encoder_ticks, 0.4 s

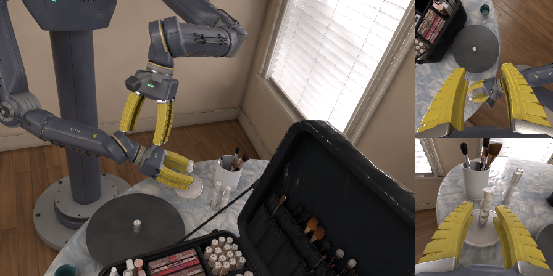R joints 26 2 -46 75 -136 26 -39, 641 182 791, 55 78 -30, 82 -58 0, 43. L joints 72 22 -69 94 -142 101 -19, 655 9 1011, 21 -29 -93, -81 -58 0, 71. Camera 1238 -258 1505, -63 50 -60, 52 84 16
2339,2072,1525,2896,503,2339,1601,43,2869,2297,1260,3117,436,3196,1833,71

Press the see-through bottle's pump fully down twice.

2338,2071,1530,2906,487,2350,1608,43,2869,2296,1260,3117,436,3196,1832,70
